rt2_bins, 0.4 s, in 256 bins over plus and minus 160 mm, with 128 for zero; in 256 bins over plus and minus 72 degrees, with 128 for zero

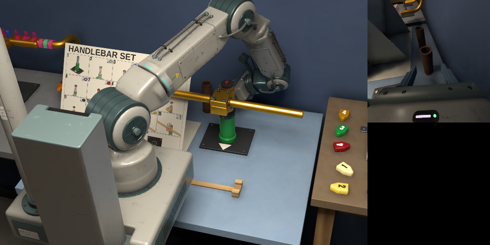R 598 -72 858, 11 86 -50, 99 -13 0, 64. Base. Camera -732 -462 1860, 73 28 -63, 32 -95 -6

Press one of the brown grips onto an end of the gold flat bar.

0 128 137 123 128 128 128 108 128 128 128
